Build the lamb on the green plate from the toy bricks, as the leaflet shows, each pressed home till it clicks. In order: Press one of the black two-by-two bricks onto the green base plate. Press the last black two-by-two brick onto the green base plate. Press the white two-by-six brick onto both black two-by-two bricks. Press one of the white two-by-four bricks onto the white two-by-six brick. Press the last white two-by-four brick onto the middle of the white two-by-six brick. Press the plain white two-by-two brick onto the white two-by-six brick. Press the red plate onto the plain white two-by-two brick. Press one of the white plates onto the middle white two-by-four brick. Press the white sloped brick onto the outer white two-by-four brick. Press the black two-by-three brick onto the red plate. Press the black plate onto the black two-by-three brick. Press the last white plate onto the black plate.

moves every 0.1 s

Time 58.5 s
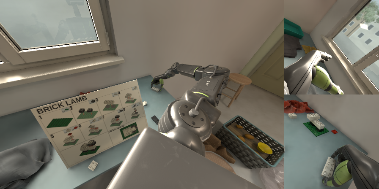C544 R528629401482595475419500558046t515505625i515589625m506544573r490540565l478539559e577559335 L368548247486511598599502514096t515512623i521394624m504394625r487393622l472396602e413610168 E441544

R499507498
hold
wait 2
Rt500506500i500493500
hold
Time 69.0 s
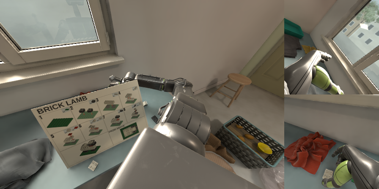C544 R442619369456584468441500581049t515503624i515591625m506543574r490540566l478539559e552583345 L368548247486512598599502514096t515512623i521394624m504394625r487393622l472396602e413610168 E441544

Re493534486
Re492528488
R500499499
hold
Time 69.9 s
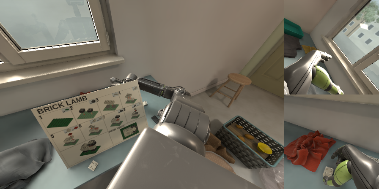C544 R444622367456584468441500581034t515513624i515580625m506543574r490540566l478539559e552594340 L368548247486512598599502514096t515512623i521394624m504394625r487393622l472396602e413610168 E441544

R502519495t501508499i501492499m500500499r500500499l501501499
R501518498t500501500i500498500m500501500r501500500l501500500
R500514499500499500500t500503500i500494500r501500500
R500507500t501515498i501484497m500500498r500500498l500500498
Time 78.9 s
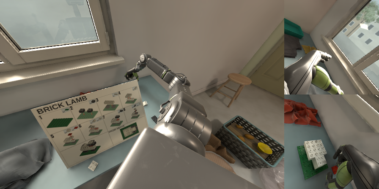C544 R478617410498600495406500533027t516518606i516576608m507543574r490540566l478539559e548579348 L368548247486512598599502514096t515512623i521394624m504394625r487393622l472396602e413610168 E441544

R500505508510485497500
R500505508510486498500
R500504508510486499500
R500504508511485499500
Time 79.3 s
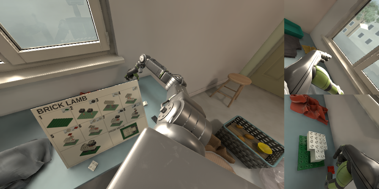C544 R479620415501600510401500512027t516518606i516576608m507543574r490540566l478539560e544581349 L368548247486512598599502514096t515512623i521394624m504394625r487393622l472396602e413610168 E441544

R500504508511485499500
R500503507511486500500
R499503506510486501500
R499503506510486502500
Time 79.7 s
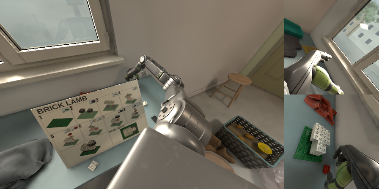C544 R478622419497597525401500490027t516518606i516576608m507543574r490540566l478539560e541582349 L368548247486512598599502514096t515512623i521394624m504394625r487393622l472396602e413610168 E441544

R500503506511485502500
R500502504511485502500
R500502502510486503500
R500502502509487503500
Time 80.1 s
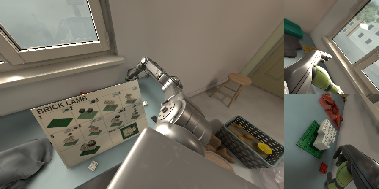C544 R478623422487591538405500468027t516518606i516576608m507543574r490540566l478539560e540583349 L368548247486512598599502514096t515512623i521394624m504394625r487393622l472396602e413610168 E441544

R501502501507489502500
R500501500504494501500
hold
hold
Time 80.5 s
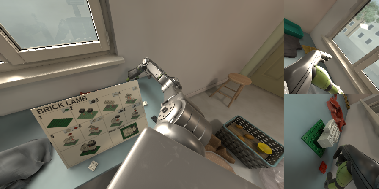C544 R477624423481588543409500459027t516518606i516576608m507543574r490540566l478539560e539584349 L368548247486512598599502514096t515512623i521394624m504394625r487393622l472396602e413610168 E441544

hold
hold
R498503504
R496510509
R496517507500500501500
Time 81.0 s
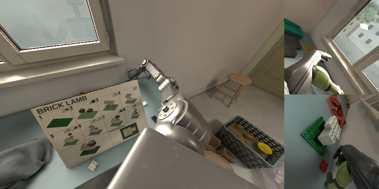C544 R476628425481588542409500459027t516518606i516576608m507543574r490540566l478539560e535584349 L368548247486512598599502514096t515512623i521394624m504394625r487393622l472396602e413610168 E441544

R499520503
R500518500
R500512499
R500505499
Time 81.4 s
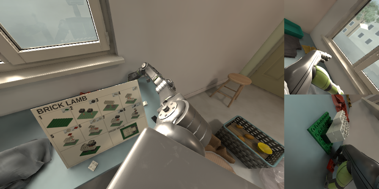C544 R476635426480588543409499459027t516518606i516576607m507543574r490540566l478539560e532586349 L368548247486512598599502514096t515512623i521394624m504394625r487393622l472396602e413610168 E441544

hold
hold
Rt501505500i501495500
hold
hold
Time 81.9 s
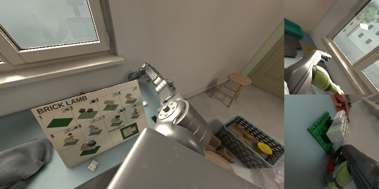C544 R476635426480588543409499459022t516521606i517573607m507543574r490540566l478539560e531586349 L368548247486512598599502514096t515512623i521394624m504394625r487393622l472396602e413610168 E441544

Ri500495500
Ri500495500
Rt500501500
Rt500496500i501496500
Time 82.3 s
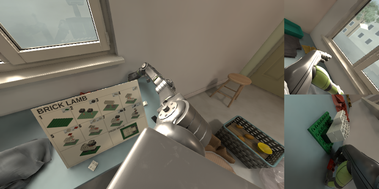C544 R476635426480588543409500459018t516523606i517568607m507543574r490540566l478539560e531586349 L368548247486512598599502514096t515512623i521394624m504394625r487393622l472396602e413610168 E441544

Ri501496501
Ri501496501
Ri500496501
R501500499i500495500
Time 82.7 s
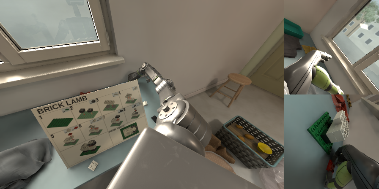C544 R476635426480588543409499459020t516519606i518564608m507543574r490540566l478539560e531586349 L368548247486512598599502514096t515512623i521394624m504394625r487393622l472396602e413610168 E441544

Ri500495500
Ri500499500
Rt500503499i500499499m500500499l501500499
Rt500506499i500497498m500500497r500500497l501500497
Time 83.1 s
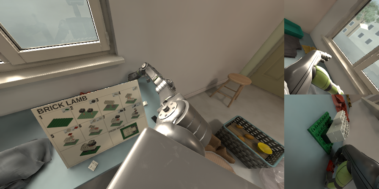C544 R476635426480588543409500459018t516520606i518563607m507543574r490540566l479539559e532586349 L368548247486512598599502514096t515512623i521394624m504394625r487393622l472396602e413610168 E441544

Rt500507499i501494498
R500500499500501500500m500500497r500500497l501500497
R502500499497506499500t500504498i501493497m500500497r500500497l501500498
R505500498493510497500m500500497l500500498
